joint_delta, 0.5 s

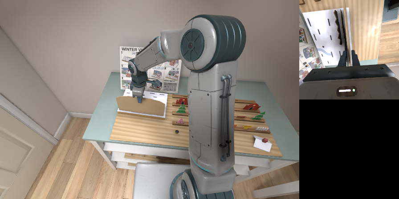R joints -9 28 24 109 -14 46 -42, 482 230 966, 0 2 -100, -99 12 0, 14. Torso joints 536. Base. Camera 1 154 1543, 64 3 -77, 5 -100 0

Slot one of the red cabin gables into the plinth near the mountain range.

R581439513497537558400505 B500500500
